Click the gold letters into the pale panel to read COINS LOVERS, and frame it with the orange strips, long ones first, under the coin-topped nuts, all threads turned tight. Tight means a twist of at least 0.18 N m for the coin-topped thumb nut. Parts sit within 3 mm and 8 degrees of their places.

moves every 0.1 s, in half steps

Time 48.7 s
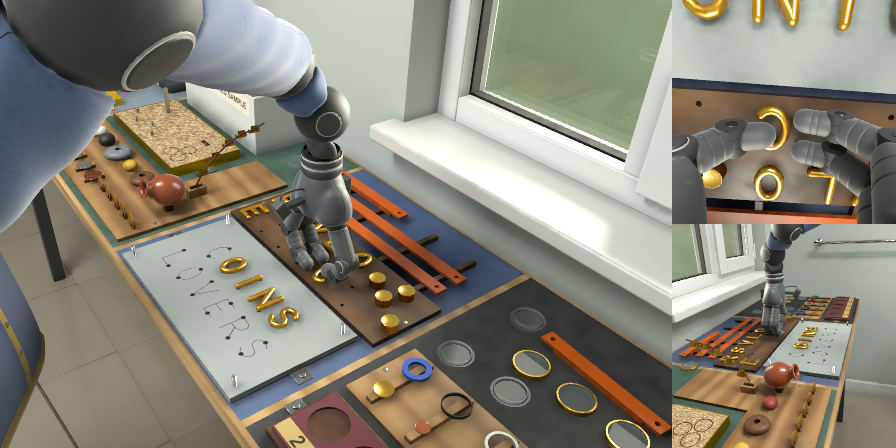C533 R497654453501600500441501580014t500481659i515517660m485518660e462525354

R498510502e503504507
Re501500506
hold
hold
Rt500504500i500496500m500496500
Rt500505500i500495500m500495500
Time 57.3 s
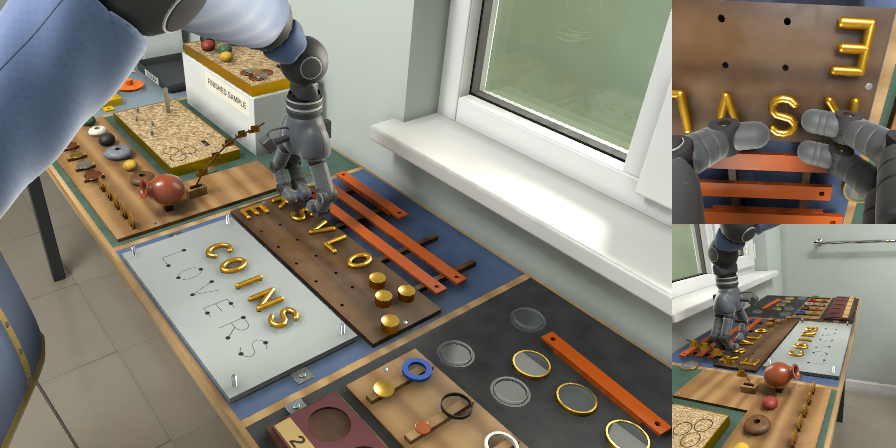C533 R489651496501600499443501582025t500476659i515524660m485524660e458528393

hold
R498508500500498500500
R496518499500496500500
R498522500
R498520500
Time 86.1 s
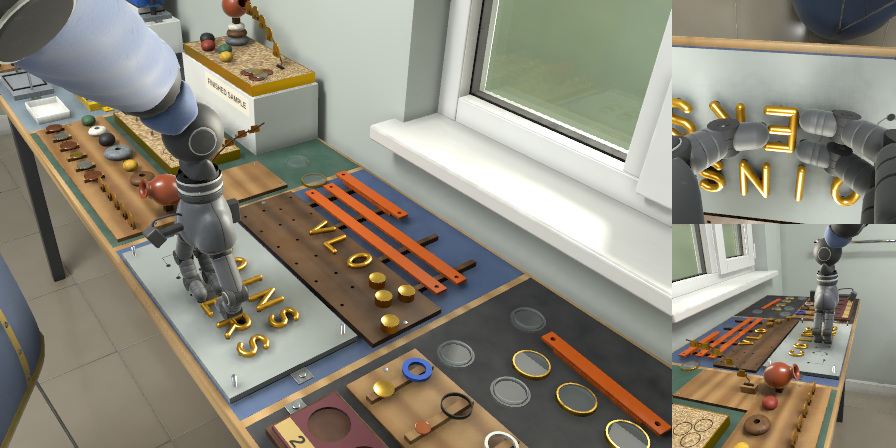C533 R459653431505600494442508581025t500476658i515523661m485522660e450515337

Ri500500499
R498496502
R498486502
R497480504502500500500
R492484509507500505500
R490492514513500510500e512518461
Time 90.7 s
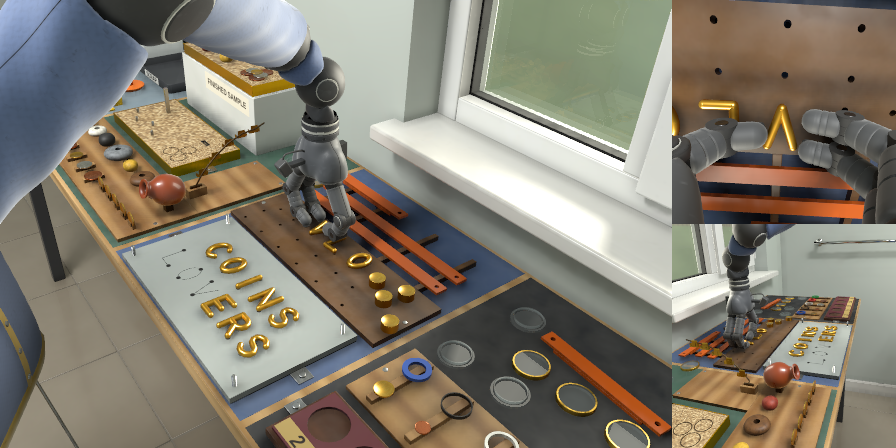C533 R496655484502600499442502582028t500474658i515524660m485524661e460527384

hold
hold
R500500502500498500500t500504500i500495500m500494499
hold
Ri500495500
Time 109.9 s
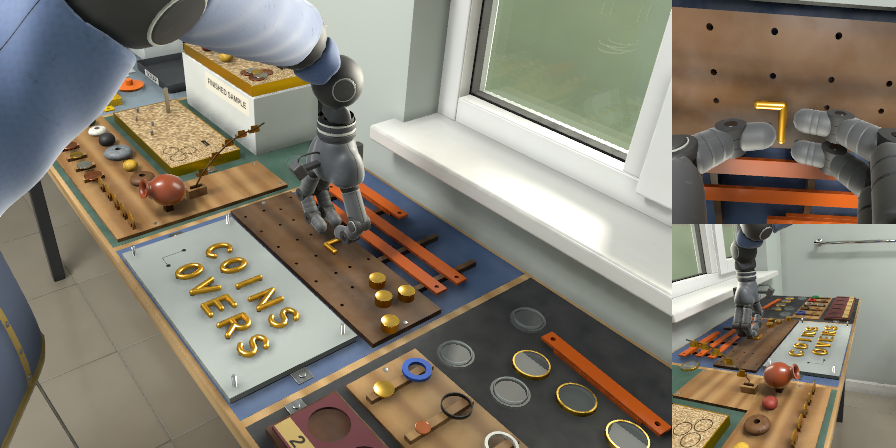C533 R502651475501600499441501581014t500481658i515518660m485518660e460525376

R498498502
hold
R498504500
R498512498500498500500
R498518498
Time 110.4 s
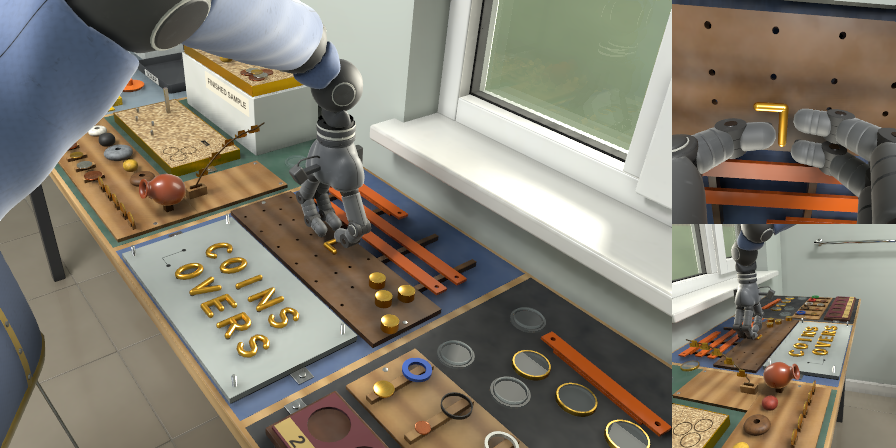C533 R502653474501600500441501580014t500481658i515518660m485518660e461526376

R498520500
R500514502
R500506502
R498500502
hold
hold
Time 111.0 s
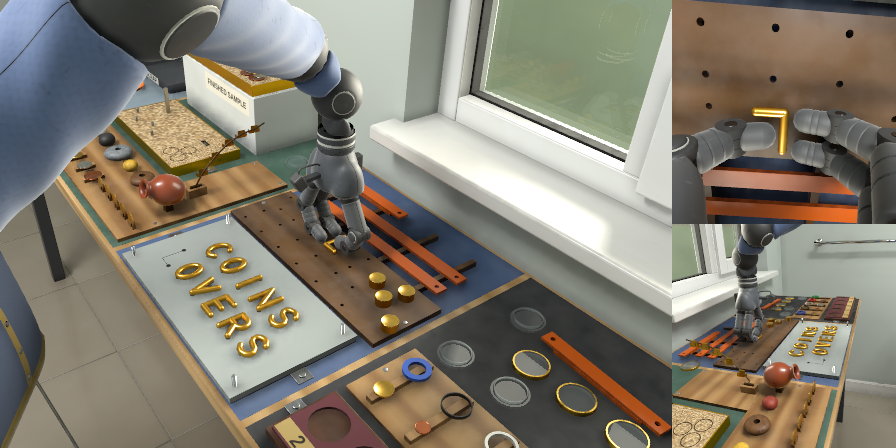C533 R502656474501600500441501580014t500481658i515517660m485518660e463527376

Rt500505500i500495499m500495500
hold
Ri500495500m500495500
Rt500503500i500495500m500495500
Rt500503500i500495500m500495500
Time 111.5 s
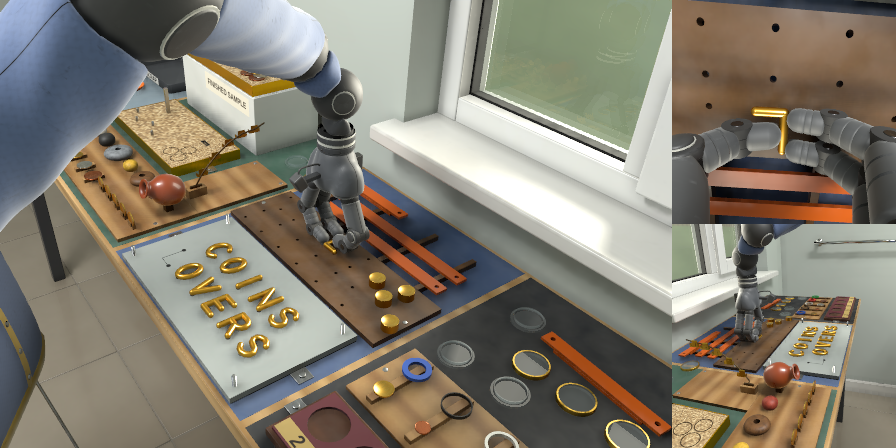C533 R502655474501600500441501580003t500486659i515511660m485511660e463527376

Rt500499500i500500499m500500499
Rt500501499i500499499m500499499
Rt500502498
R498490502t500503498i500498499m500498499
R498472502e485486504
R480458499i500497499m500498499
R446454493t500503499m500497499
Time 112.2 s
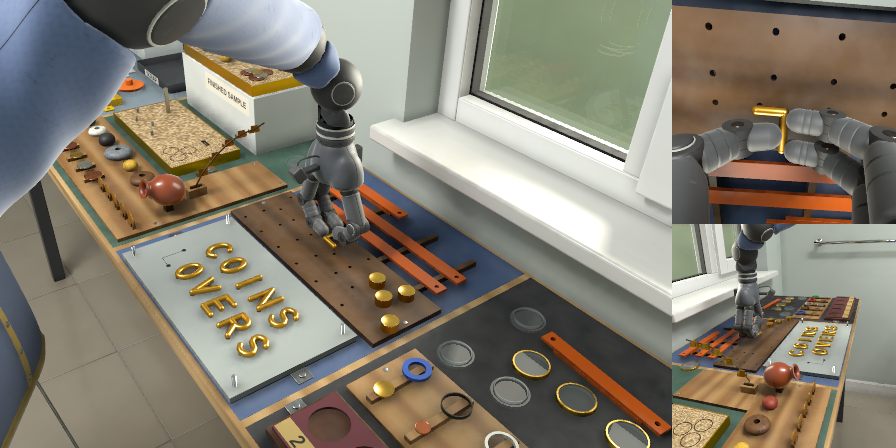C533 R501651474501600500441501581002t500486658i515511660m485511660e459524375

R419464489
R401482484t500504498i500496499m500497499e483478469
R389496484t500505497i500496498m500496498e484482471
R385498483e488486474
R385498483498502502500e490488476
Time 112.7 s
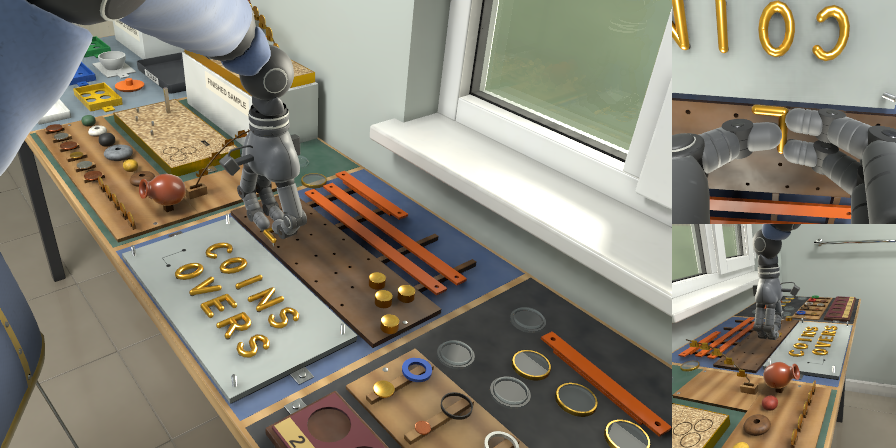C533 R475646470502600500441501580002t500486659i515511660m485511660e454518366

R387498484e491490480
R387500485e493492483
R387498485e492492485
R395502487e493494491
R409508489e498498498
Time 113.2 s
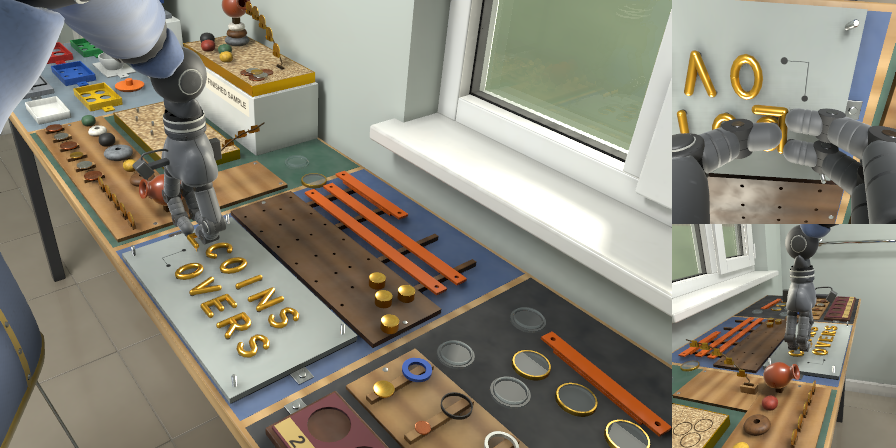C533 R445646465502600499441502581002t500486659i515511660m485511660e450514362

R434516493e506504503
R466524496500502502500e513510506
R488522500
R496510501500500502500
hold
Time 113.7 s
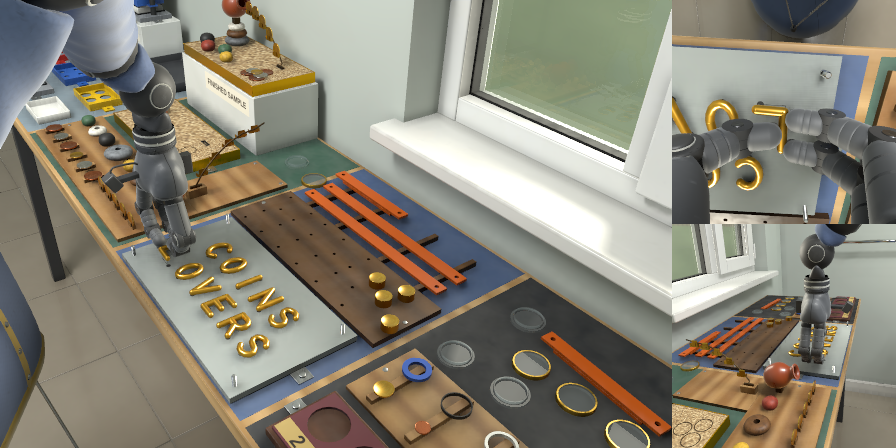C533 R436651463501600499442502581002t500486659i515511660m485511660e451515364

hold
R498504502
R497512504500498500500
R497514504
R498510502
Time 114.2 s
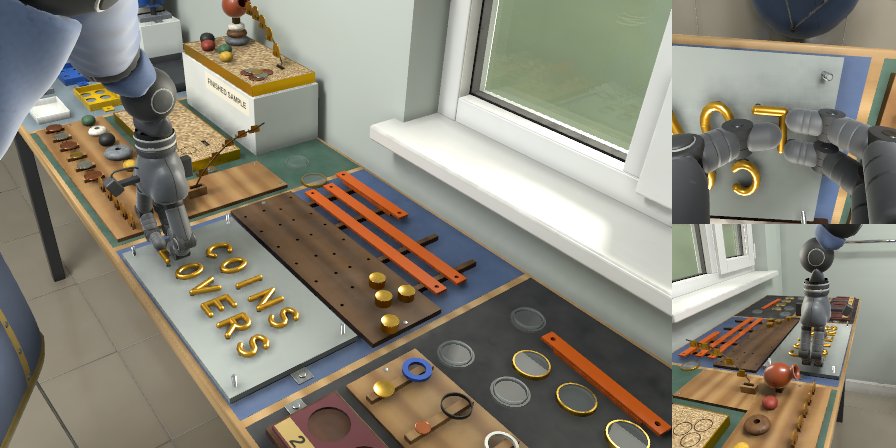C533 R436653463501600499441501581002t500486658i515511660m485511660e453516365

R498504502
hold
hold
Rt500504498i500496498m500497499
Rt500501499i500499499m500499499
Rt500499500i500501500m500501500
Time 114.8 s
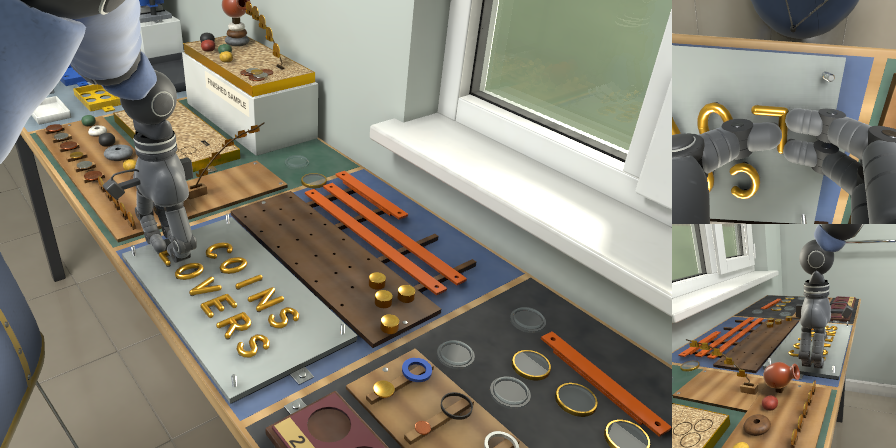C533 R436654463501600499441501581002t500486658i515511660m485511660e453517365

Rt500498500i500502500m500502500
Rt500496500i500504500m500504500
Rt500490500i500511500m500510500
Rt500489500i500512500m500512500
hold
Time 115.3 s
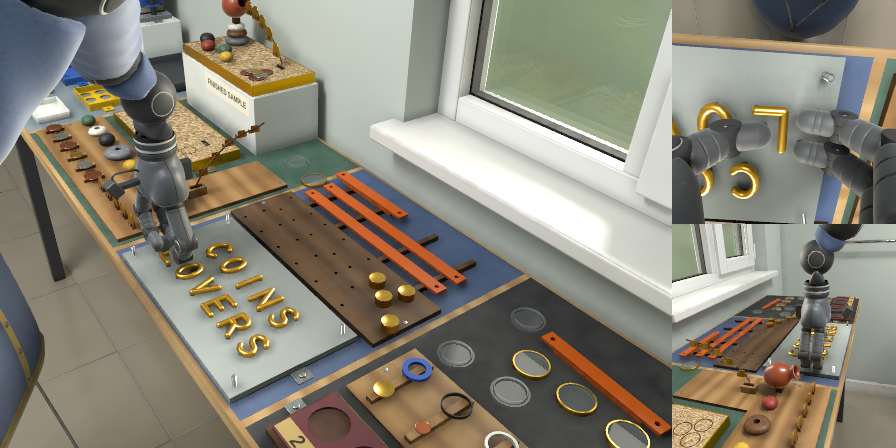C533 R436654463501600499441501581024t500476658i515522660m485521660e453517365

Ri500505500
hold
Rm500501500
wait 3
R500496502
R500488502
R500482498
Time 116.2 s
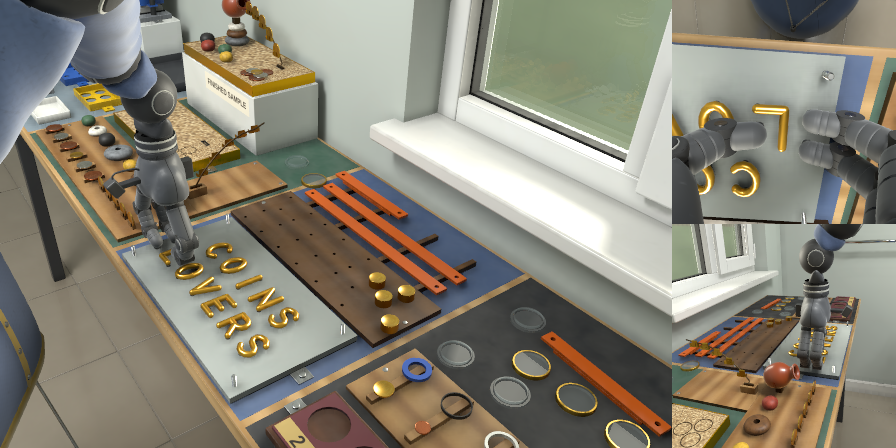C533 R436653464501600499441501581029t500473658i515525660m485525660e453516365

R509484485494500497500
R519490471489500492500
R524496465487500492500e472476508
R522500467487500492500
R513510480
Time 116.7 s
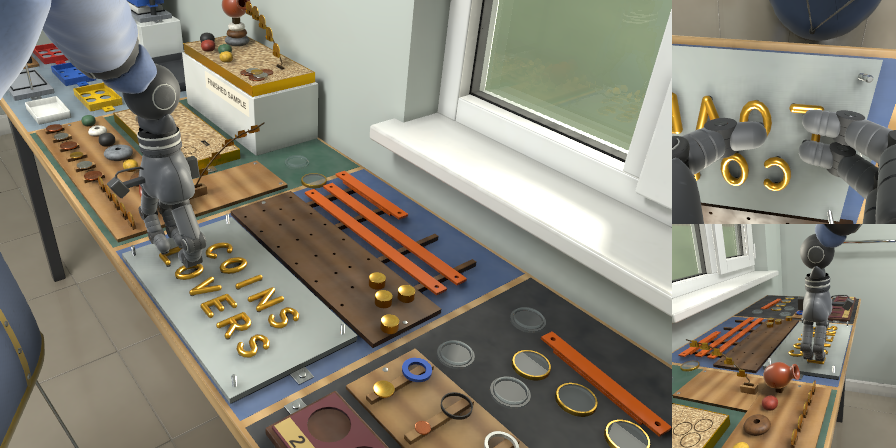C533 R441651456506599491442511580029t500473658i515525660m485525660e447511365

R503520494496500497500
R500522502
R497524504
R498530502i500502503m500502502
R498534502i500504505m500504503
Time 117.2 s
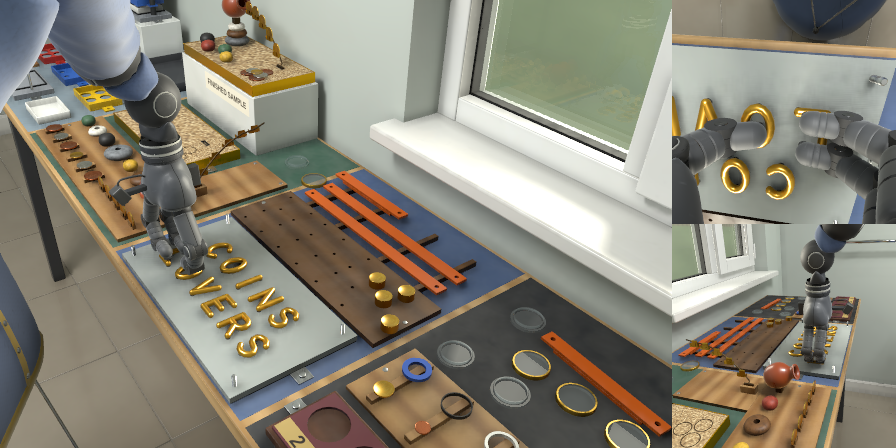C533 R442654456506599491442511580026t500473658i515521655m485521656e449513366

R498532500i500505507m500506505
Ri500507509m500507506
Ri500508510m500508507
Rt500502502i500509511m500509508
R500530498t500501501i500504508m500504506
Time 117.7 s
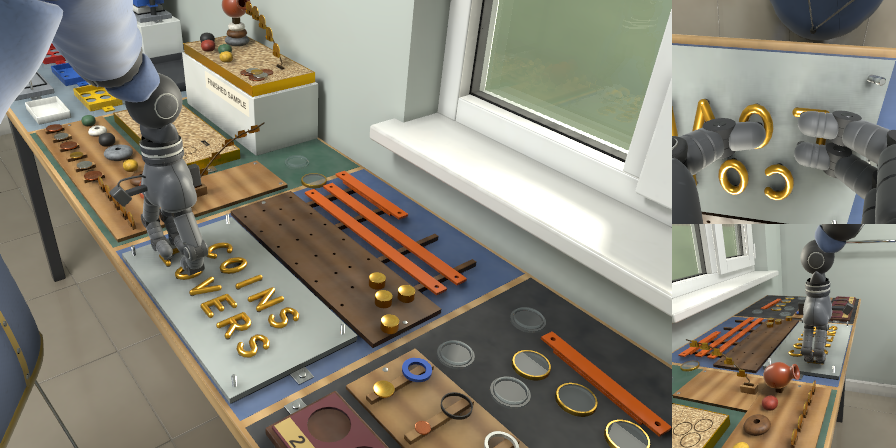C533 R441654456505600492442509581025t500473658i515521655m485520657e450514365

R500518498t500503500i500505505m500504503
R502500500t500504499i500503504m500502502e480488521
R512470504495494495500i500503503e466476507
R527444508496482497500t500504499i500500502m500499500e463470494
R556448517498464502500t500504499i500498500m500497499e476478496
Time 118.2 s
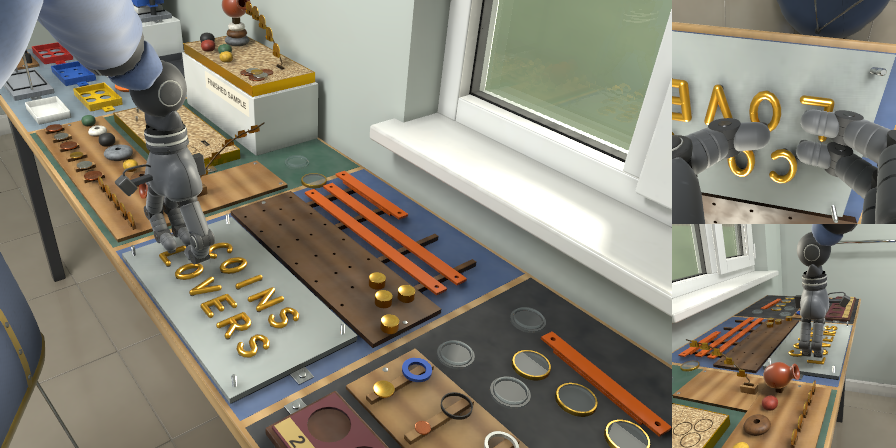C533 R445648457506599491437511577023t500477658i515523659m485522659e445510364

R583470526497450506500i500497499e492494509
R598490532499442506500t500498501i500500501m500501501e503504519
R600496533501440506500e506506523
R598498532501440504500e508506526
R600498533501438504500e507510532
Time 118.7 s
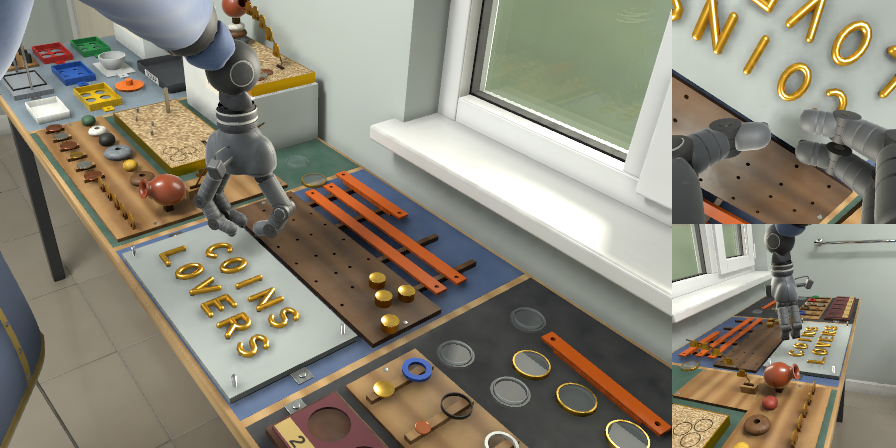C533 R470644464504600493406506534023t500477658i515522660m485522660e445510369

R600500533504438503500e506510535
R600498533504440503500e508512538
R598498530504440503500e509514542
R600500531504440503500e509518546
R598500532504440501500e510520550
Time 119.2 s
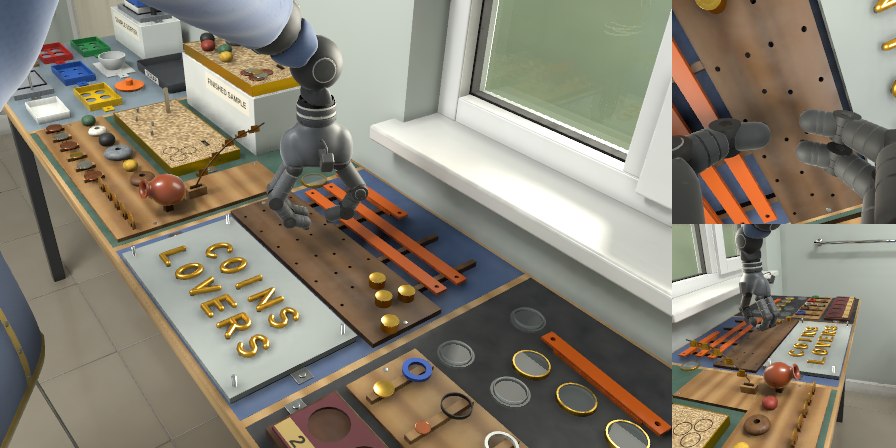C533 R498644473501600497402501478023t500477658i515522660m485522660e446514380

R594502532504442501500
R579512525504450501500e533536532
R560524520504462499500e541542519
R533530509502480498500e535532510
R509526506e528526501
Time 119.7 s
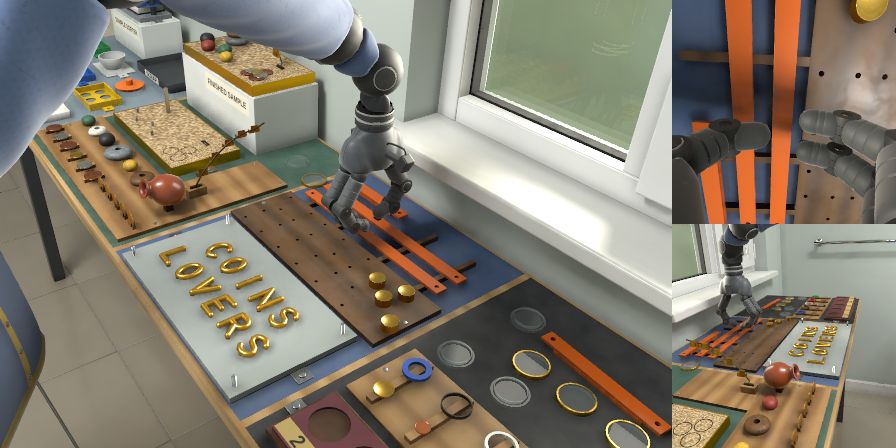C533 R517649479500600500419500442023t500477658i515522660m485522660e453522388

R497514504
hold
R498498500
hold
hold
hold
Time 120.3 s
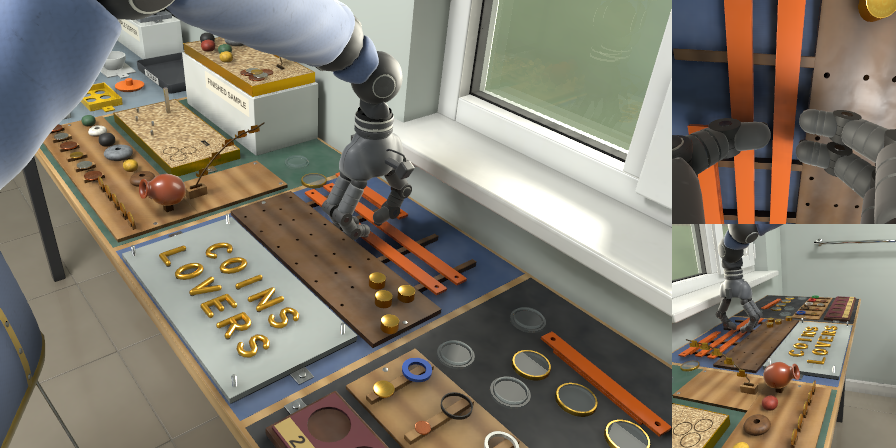C533 R517651479501600500419501442023t500477658i515522660m485522660e455523388

R500508500
R500516498502500500500
R500520498
R500516500
R498508502
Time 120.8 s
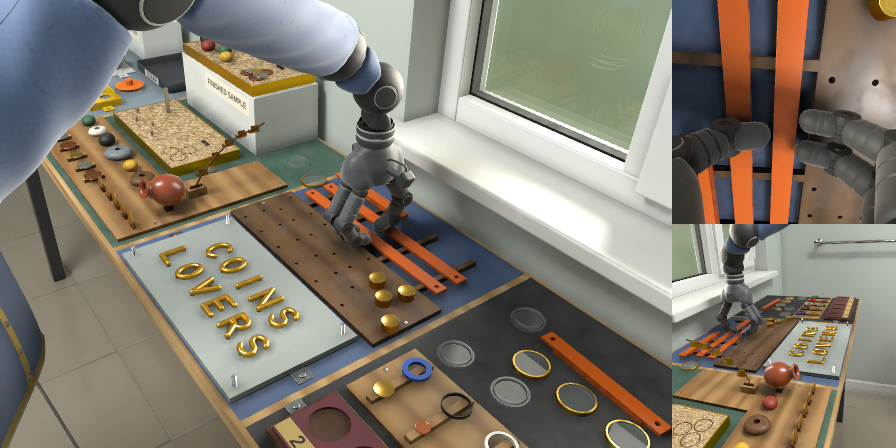C533 R517654479500600501419501442023t500477658i515522660m485522660e457525387

hold
hold
Rt500500501
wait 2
Rt500505500i500495500m500495500
hold
Rt500504500i500495500m500495500
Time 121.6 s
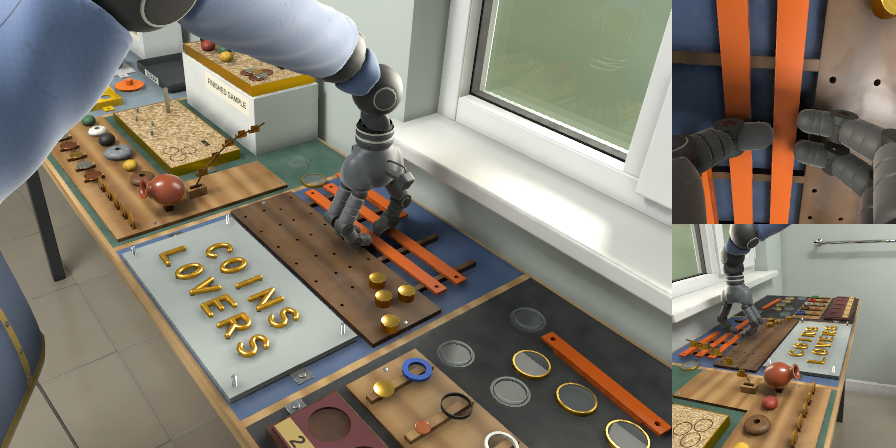C533 R517655479501600501419501442016t500480658i515519660m485519660e458525387

Rt500503500i500495500m500495500
Rt500500499i500499499m500498499
Rt500505496i500495497m500495497
Rt500510493i500492495m500492495
Rt500511494
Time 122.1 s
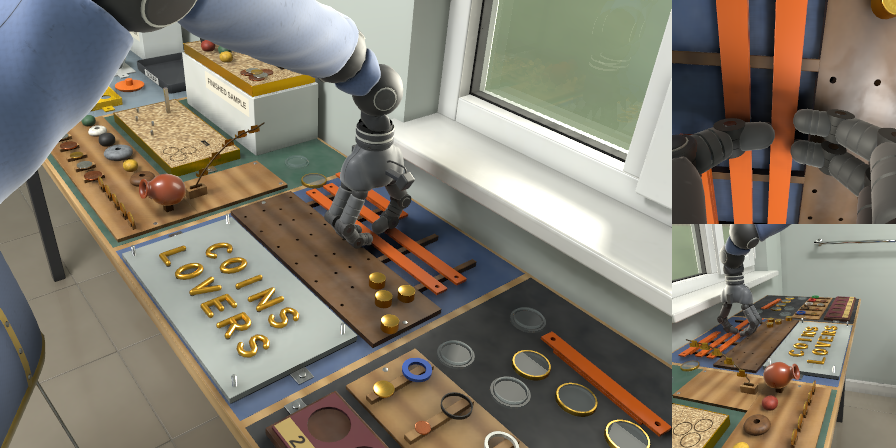C533 R517655479501600501419501442014t500480659i515517660m485517660e458525387

R498488500t500513494i500490496m500490496
R496472499t500513493
R485456493
R467444480m500490495
R445450463
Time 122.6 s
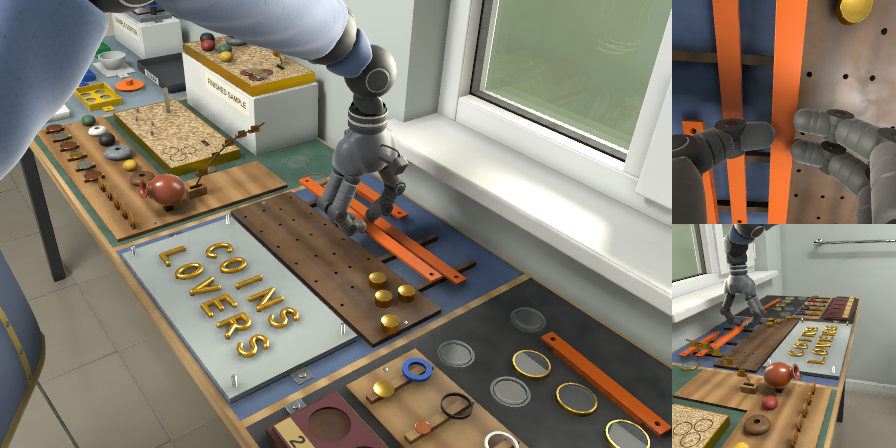C533 R514647476501600501419501442014t500481659i515517660m485517661e454520383

R424472447
R413492439e477466429
R409498436e475470429
R409498438e477474429
R409498438
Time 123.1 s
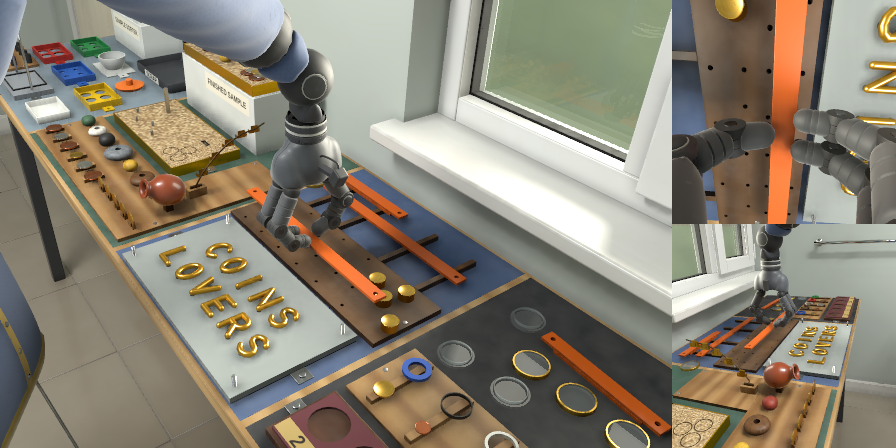C533 R492644460502600501419502442014t500481659i515517660m485517661e446511363

R409498436
R409500438e475482433
R407500438
R407498438498498502500
R409498438e470488434
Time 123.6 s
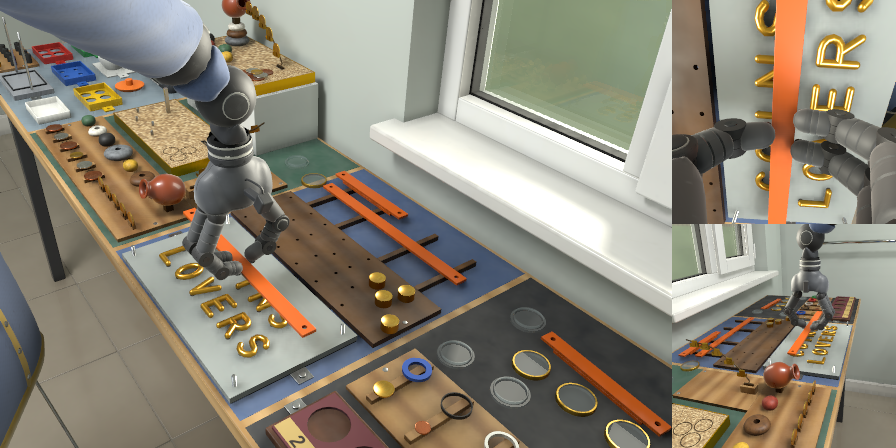C533 R465644441502600501419502441014t500481659i515517660m485517661e438505344

R410498441e468488436
R416500444e471492441
R427502452e478496448
R447510465e491500466
R470518483e506504489
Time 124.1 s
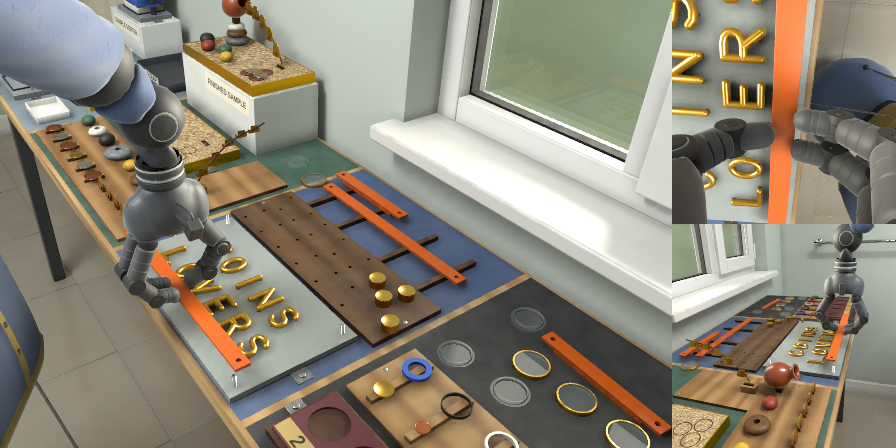C533 R447645428502600501419502441014t500481659i515517660m485517661e430503329

R488516496
R496508501
hold
hold
hold
R498500502
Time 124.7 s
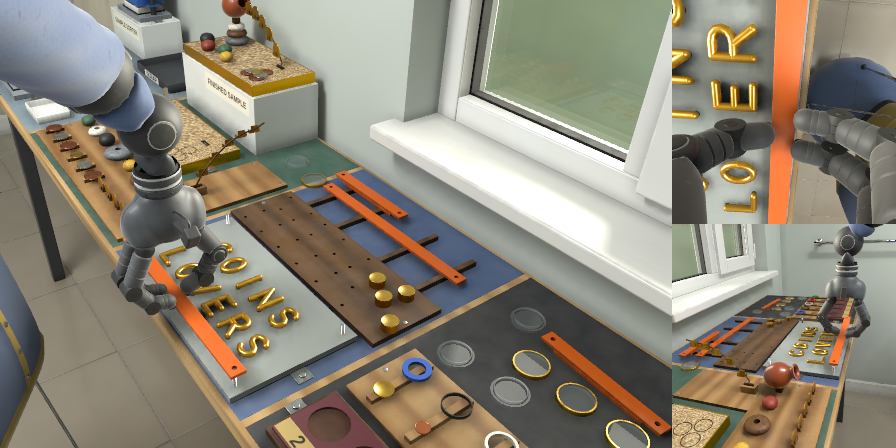C533 R446647427501600501419501441014t500481659i515517660m485517661e432503330

R498506502502502500500
R496508501
R498510502
R497510504
R498510502
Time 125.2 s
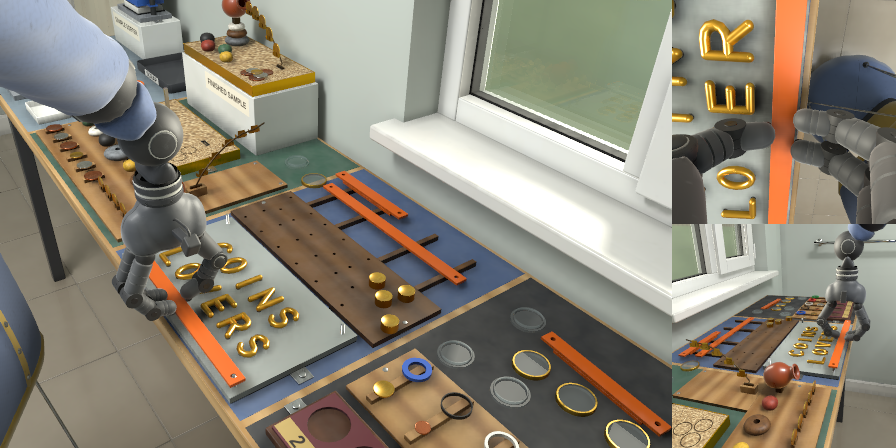C533 R446650428500600502419501442014t500481659i515517661m485517661e434505330

R498508502
R498508502
R498510502
R498510502
R498510502
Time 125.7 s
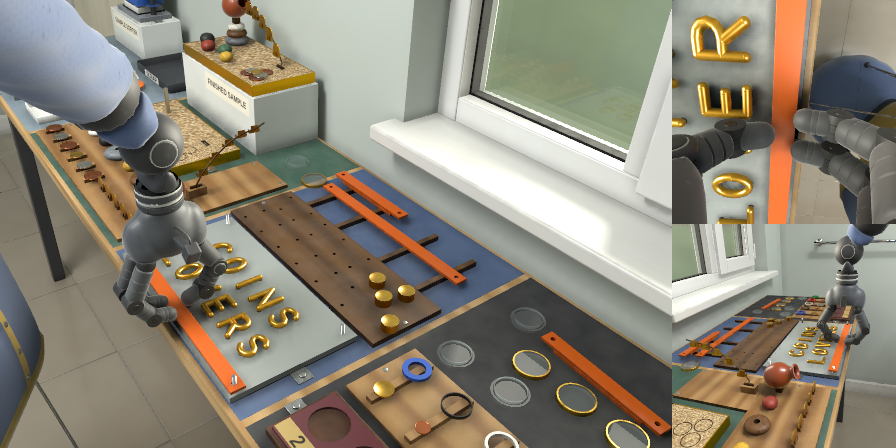C533 R446653427500600502419501442014t500481659i515517661m485517661e436506331

R498506502
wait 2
Rt500508495i500494497m500493497
Rt500502499i500498499m500498499
Rt500499500i500501500m500501500
Rt500497500i500503500m500503500
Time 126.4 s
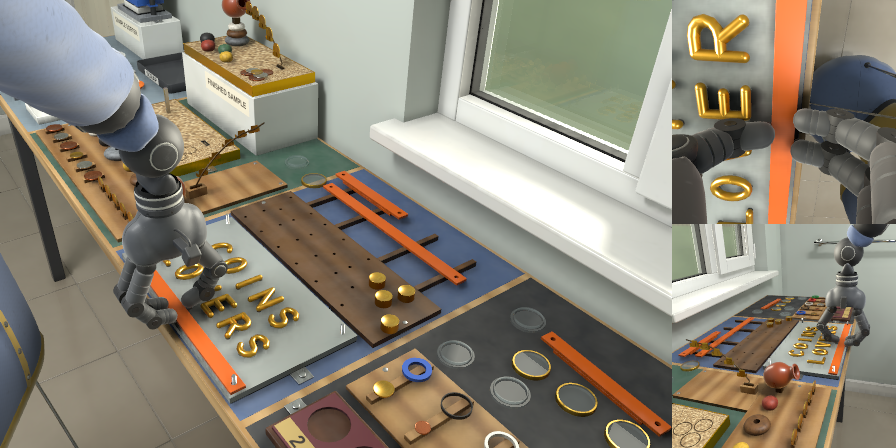C533 R446654427501600501419501442015t500480659i515517661m485517661e437506332

Rt500496500i500504500m500504500
Rt500496500i500505500m500505500
Ri500503500m500503500
hold
R500494502t500500499e494498499
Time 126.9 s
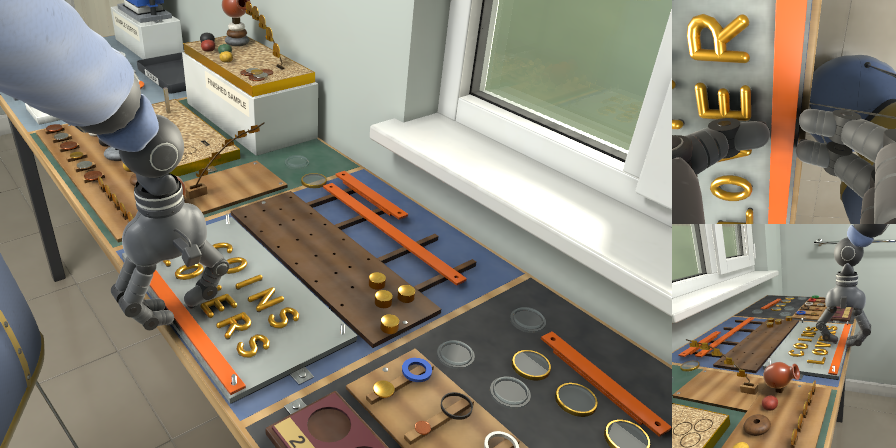C533 R446654427500600502418501442024t500476659i515522661m485522661e437506332

R500480502e485492491
R505464505e480490487
R523450518m500500499e483490493
R545450534e492494511
R567470549e512502536
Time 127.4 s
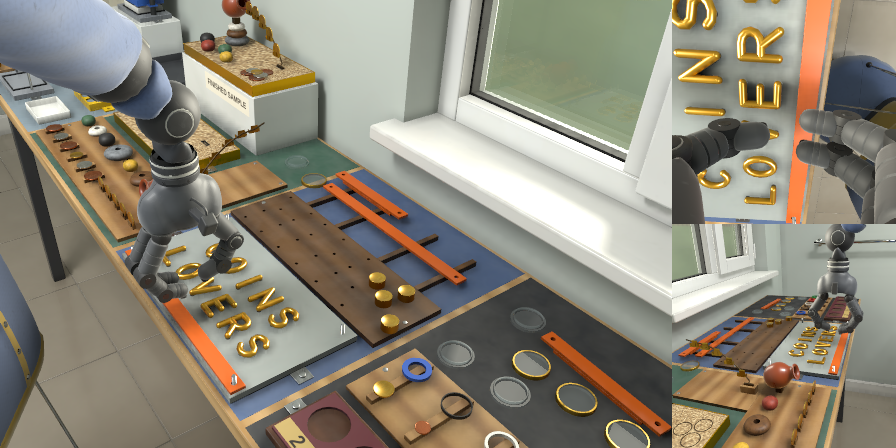C533 R453644432500600502419501442024t500476658i515522661m485522660e433504331

R581490560500500498500e527508555
R587498563e534512562
R587498563501500496500e532514562
R587500561e532516564
R585500561501500496500e530518564
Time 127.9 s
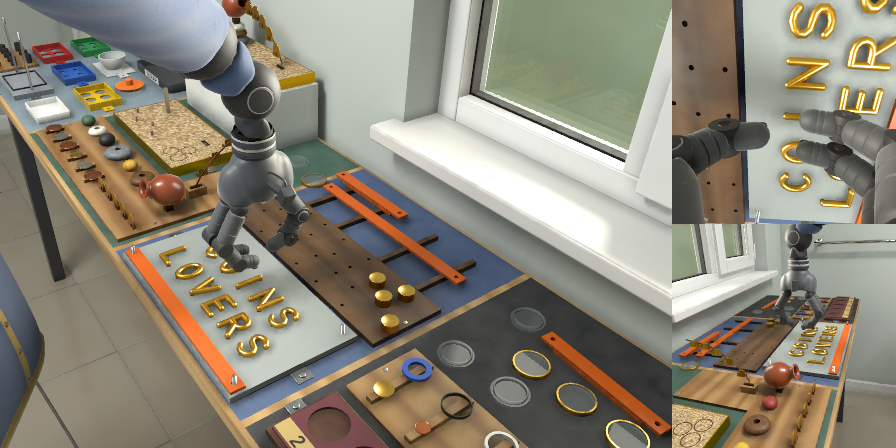C533 R477644449501600502419502442024t500476658i515522661m485522660e441507348

R587500563e532520564
R585504563503500494500e532524566
R585512563e533528568
R585518563
R585520563
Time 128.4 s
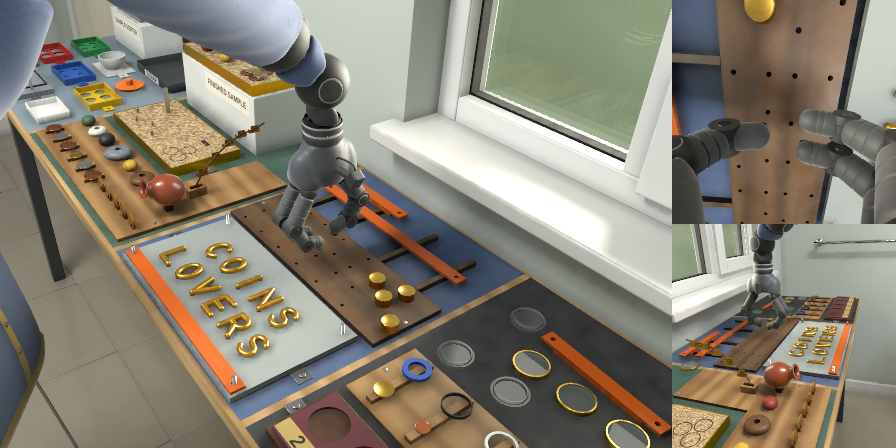C533 R500647466502600502419503442024t500476658i515522661m485522660e449513367

R585518563
R583514560501500496500
R580512558e524540575
R570510552
R556508544e529544545
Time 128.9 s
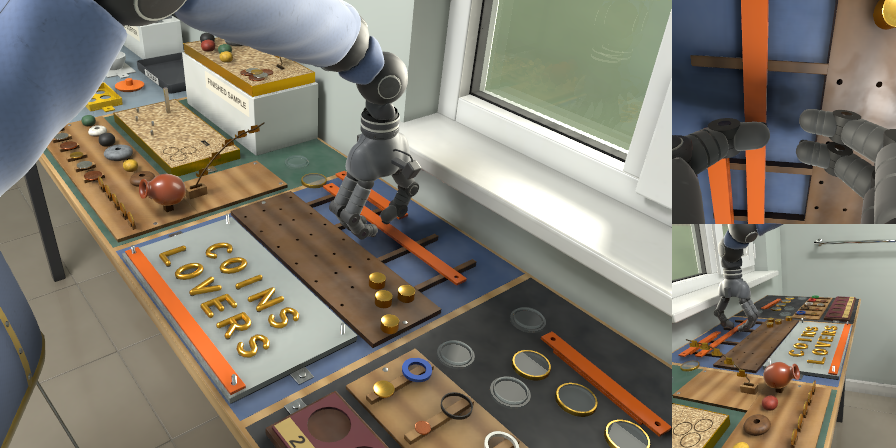C533 R522651481503600502419504442024t500476658i515522661m485522660e456524386

R540506529e533542524
R523504518e524528516
R509498510
hold
hold
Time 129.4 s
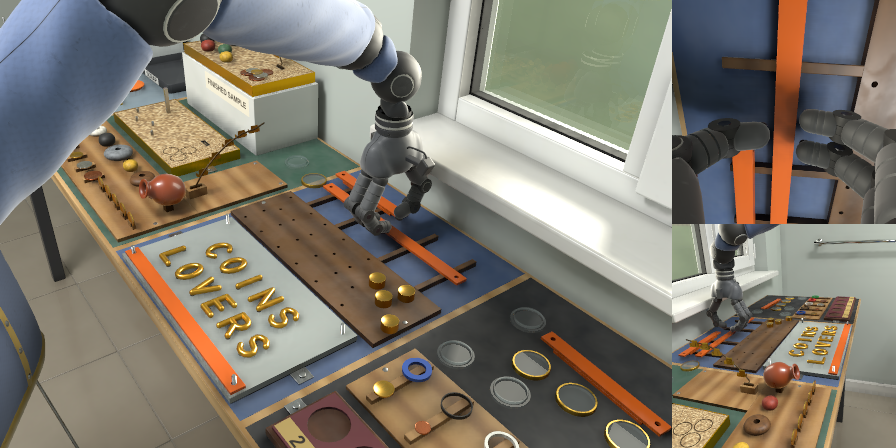C533 R526651484504600503419505442024t500476658i515522661m485522660e460529390

hold
R498506502
R498514502
R498516502
R498512500
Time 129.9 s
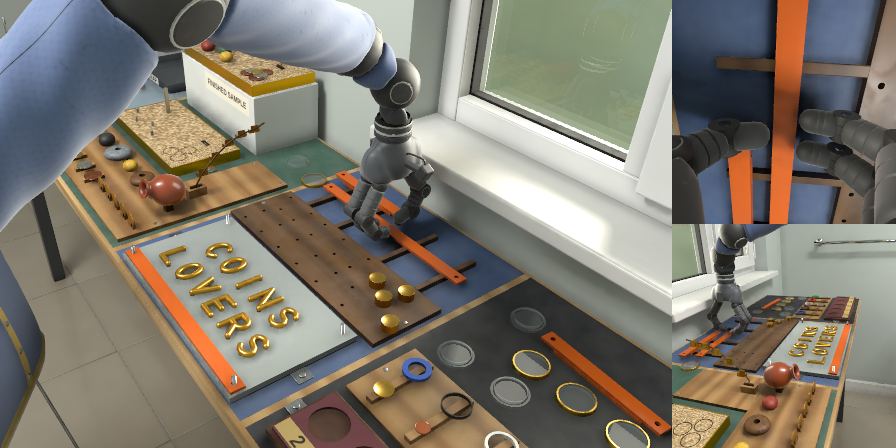C533 R526654484504600503419505442024t500476658i515522661m485522660e462531390

R498506500
hold
hold
Rt500504500i500495499m500496500
Rt500505500i500494499m500495500
hold
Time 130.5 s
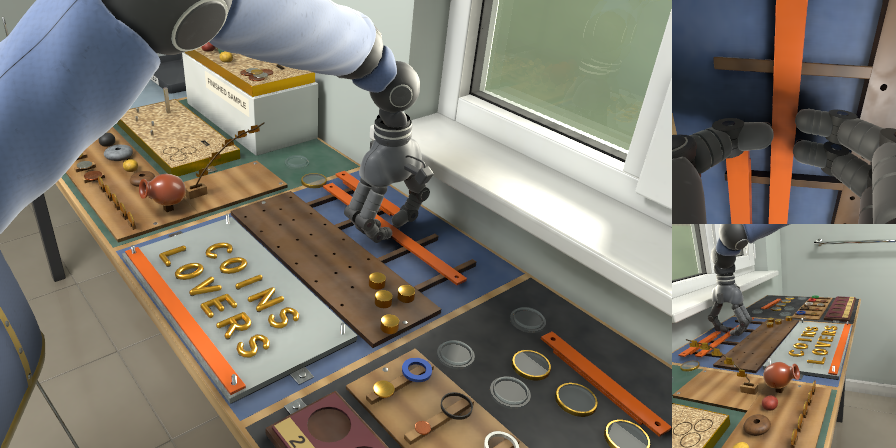C533 R526655484504600503419505442017t500479658i515519660m485519660e462531390

Rt500503500i500495500m500495500
Rt500498500i500499500m500500501
R498498502t500503497i500497498m500497498
Rt500508495i500494496m500495496
Rt500511494i500492495m500492495
R498494500m500492496
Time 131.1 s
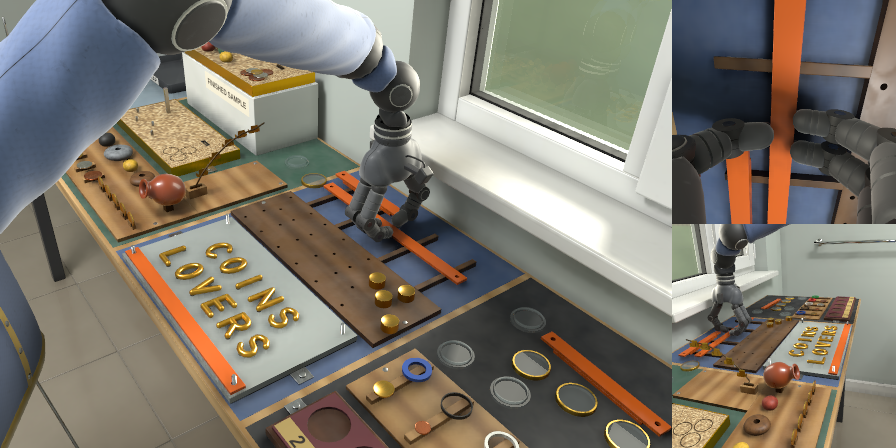C533 R526655484504600503419505442015t500479658i515517659m485517659e462531390

R496480499t500512494i500490496m500491496
R489468494
R461468475
R432480454
R417484438
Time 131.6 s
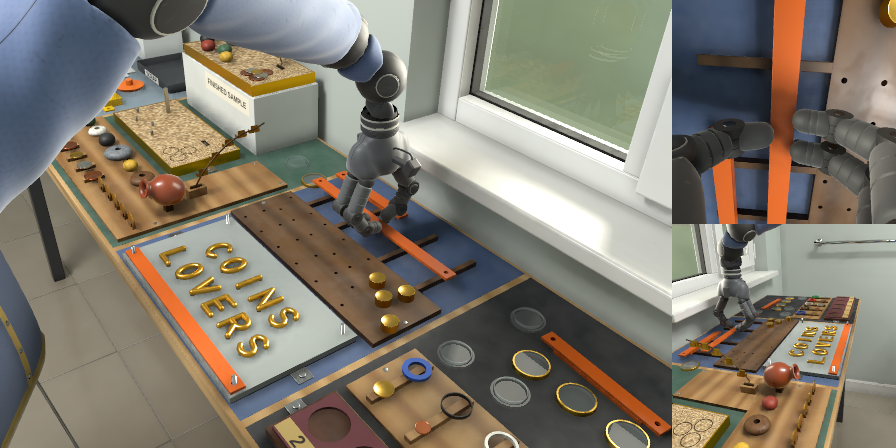C533 R518650479504600503419505442014t500480659i515516660m485517660e459525382

R416484430e479464416
R424476421e472462412
R426468417e470462412
R420476430e473468420
R410490445e476478435
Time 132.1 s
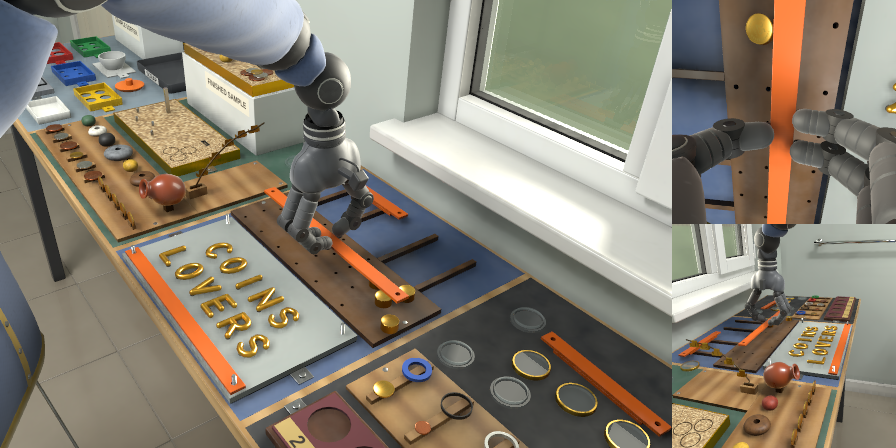C533 R497644459505600504419506442014t500480659i515516660m485517660e451514359

R411502461e481486452
R423506477e489492468
R449514490e502502486
R476520496e511508498
R492516501
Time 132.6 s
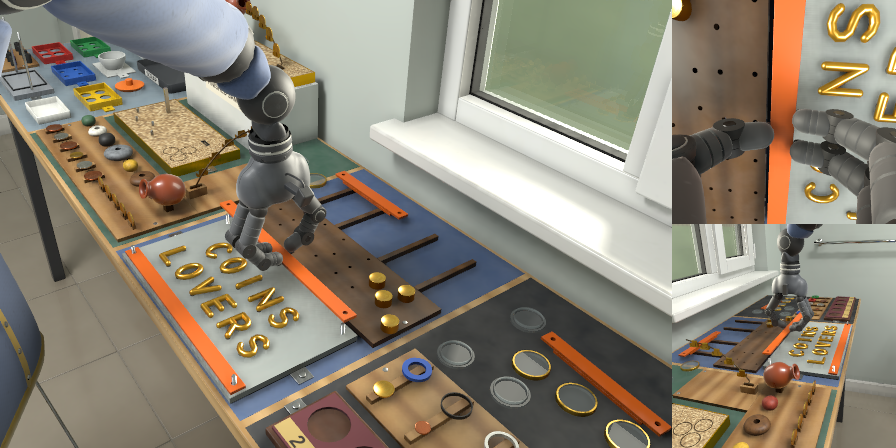C533 R481647452505600503419505442014t500480659i515516660m485517660e448512351

R496504501
hold
hold
hold
R498502502
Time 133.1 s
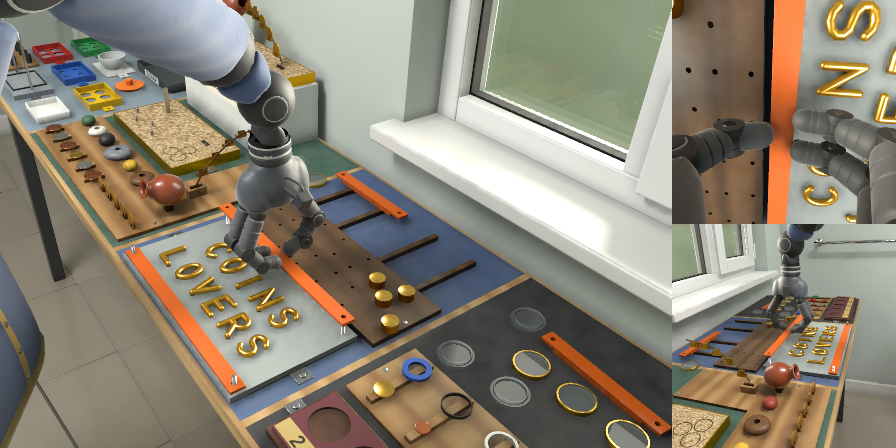C533 R481648452504600503419505442014t500480659i515516660m485517660e449512351

R496504499
R496506499t500513492m500491496
R496508499
R498510502
R498510502
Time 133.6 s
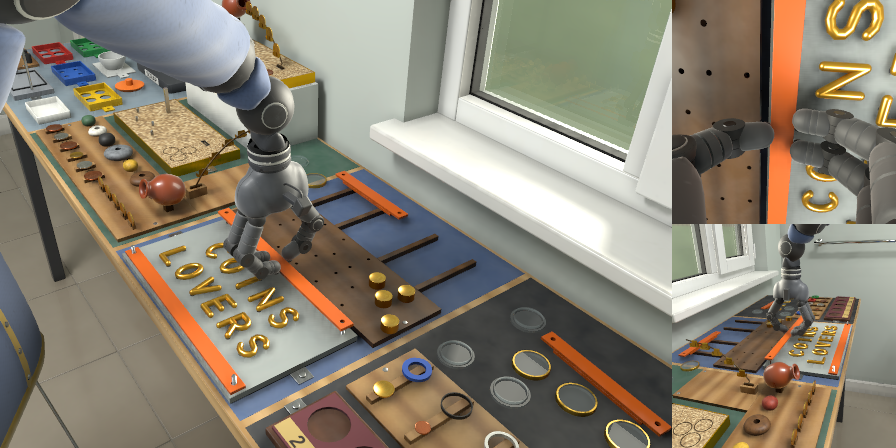C533 R480650451504600503419505442014t500480659i515517660m485517660e450513351

R498510502498500502500
R498510502497500504500
R498510502497500504500
R498510502
R498508502498500502500
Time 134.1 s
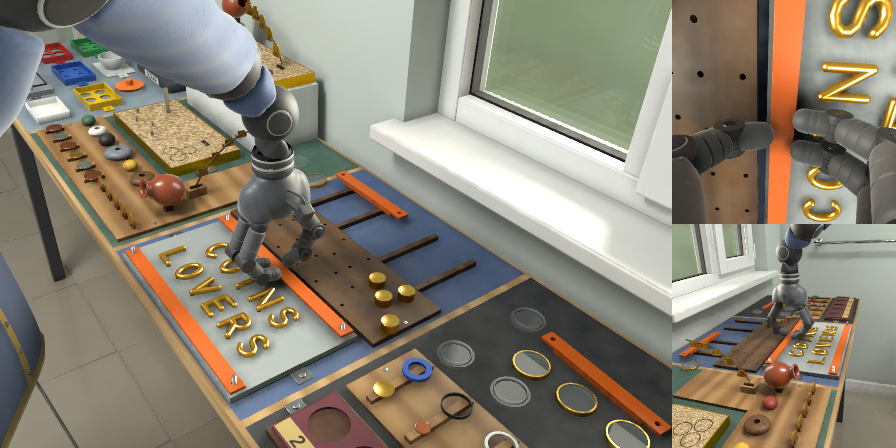C533 R480653451502600501419502442014t500480659i515516660m485517660e452515353

hold
hold
hold
Rt500509495i500493497m500494498
Rt500502499i500498499m500499499
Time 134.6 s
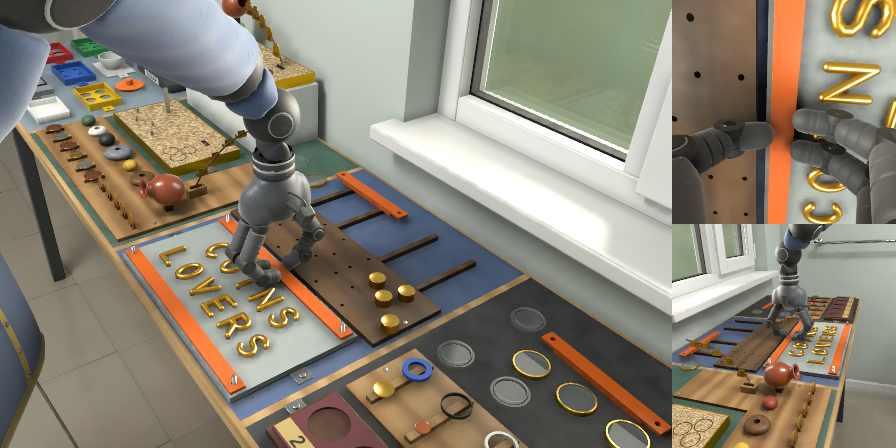C533 R480654451501600500419501442014t500480659i515516660m485517660e452515354

Rt500499500i500501500m500501500
Rt500497500i500503500m500503500
Rt500496500i500505500m500504500
Ri500505500m500505500
Rt500499500m500503500
